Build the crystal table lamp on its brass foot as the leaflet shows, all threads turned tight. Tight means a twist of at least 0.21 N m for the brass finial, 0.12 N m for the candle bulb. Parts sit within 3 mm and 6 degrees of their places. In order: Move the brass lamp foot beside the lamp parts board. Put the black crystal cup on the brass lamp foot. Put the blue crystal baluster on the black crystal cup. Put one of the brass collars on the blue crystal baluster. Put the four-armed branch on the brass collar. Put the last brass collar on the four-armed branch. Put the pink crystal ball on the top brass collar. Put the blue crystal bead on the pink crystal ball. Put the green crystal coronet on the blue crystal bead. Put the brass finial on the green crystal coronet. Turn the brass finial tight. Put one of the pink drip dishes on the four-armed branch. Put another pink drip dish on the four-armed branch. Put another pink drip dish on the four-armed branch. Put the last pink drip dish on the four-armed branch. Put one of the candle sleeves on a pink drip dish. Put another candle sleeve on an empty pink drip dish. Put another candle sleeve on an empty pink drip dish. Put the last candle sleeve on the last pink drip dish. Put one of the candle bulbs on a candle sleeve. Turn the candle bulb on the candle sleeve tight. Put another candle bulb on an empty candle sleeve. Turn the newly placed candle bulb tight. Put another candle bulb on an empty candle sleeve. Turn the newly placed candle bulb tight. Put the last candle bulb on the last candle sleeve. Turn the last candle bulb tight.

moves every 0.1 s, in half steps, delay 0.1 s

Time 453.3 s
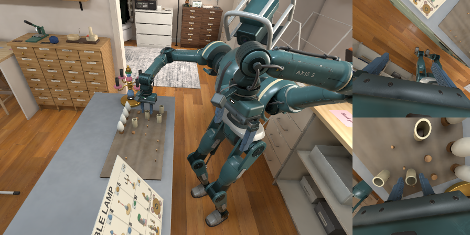C538 R467682487500600500403500523040e494618556 L542593352499600500460499592110e617551353

R500518500
R500508500
hold
hold
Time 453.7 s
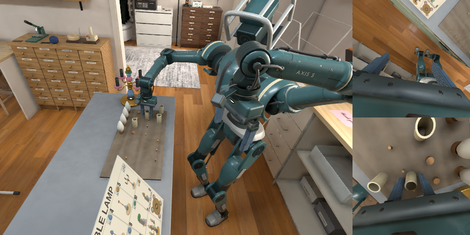C538 R467685487500600500403500523040e494619556 L542593352499600500460499592110e617551353

R500500500500500500460
hold
hold
hold
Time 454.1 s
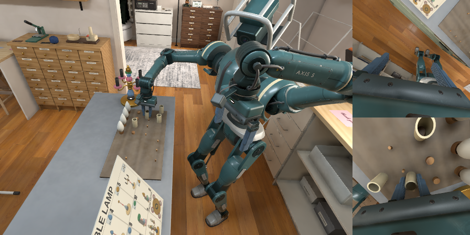C538 R467685487500600500403500523026e494619556 L542593352499600500460499592110e617551353

hold
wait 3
R500492500
R500482500
R500464500
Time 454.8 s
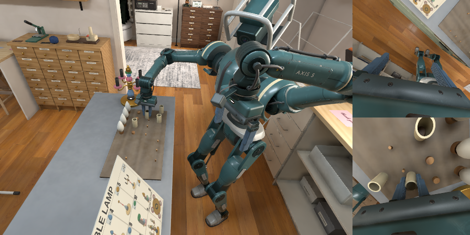C538 R467683487500600500403500523026e494618556 L542593352499600500460499592110e617551353

R498448501
R490432503500504500500
R475420505500508500500e494466502
R453420513500514500500
